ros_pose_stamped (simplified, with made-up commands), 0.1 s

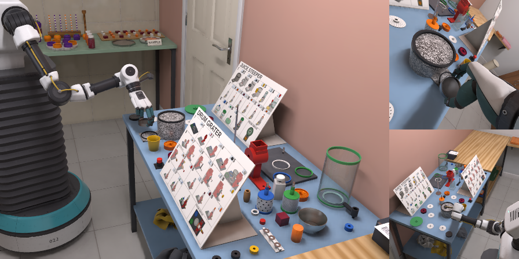R 431 -535 69, 1 0 -100, 12 -99 0, 59, tips 15 9 124, 24 83 126, 6 83 125, -10 41 56, -22 41 51. Base. Camera -221 -1973 822, 48 75 -45, 85 -52 4
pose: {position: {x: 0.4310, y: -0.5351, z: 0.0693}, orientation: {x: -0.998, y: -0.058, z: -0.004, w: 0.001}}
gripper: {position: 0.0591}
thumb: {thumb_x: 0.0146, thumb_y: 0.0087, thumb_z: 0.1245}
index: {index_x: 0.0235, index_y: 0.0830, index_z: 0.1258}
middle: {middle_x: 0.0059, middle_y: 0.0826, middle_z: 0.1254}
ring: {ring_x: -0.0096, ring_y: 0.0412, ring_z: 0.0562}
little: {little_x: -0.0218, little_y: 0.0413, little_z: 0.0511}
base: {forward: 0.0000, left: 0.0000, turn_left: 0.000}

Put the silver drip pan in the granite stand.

pose: {position: {x: 0.4342, y: -0.5679, z: 0.0590}, orientation: {x: -1.000, y: -0.010, z: -0.004, w: -0.003}}
gripper: {position: 0.0443}
thumb: {thumb_x: 0.0151, thumb_y: 0.0238, thumb_z: 0.1235}
index: {index_x: 0.0227, index_y: 0.0744, index_z: 0.1254}
middle: {middle_x: 0.0060, middle_y: 0.0749, middle_z: 0.1243}
ring: {ring_x: -0.0106, ring_y: 0.0431, ring_z: 0.0555}
little: {little_x: -0.0215, little_y: 0.0413, little_z: 0.0510}
base: {forward: 0.0000, left: 0.0001, turn_left: 0.000}
